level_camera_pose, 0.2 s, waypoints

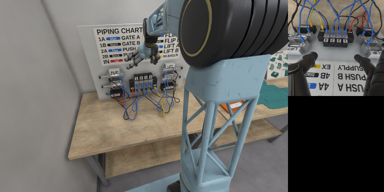R 12 366 787, -10 87 49, -98 1 -21, 109, tips 0 -66 176, 30 125 157, 0 66 178, -30 125 156. Base. Head -16 40. Camera 750, 0 64 77, 100 0 0
R503592447490587549402501479109t500500500i500500500m500500500r500500500 B500500500 E500500

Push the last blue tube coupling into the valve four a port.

R503592447490587549402501479128t500489500m500510500
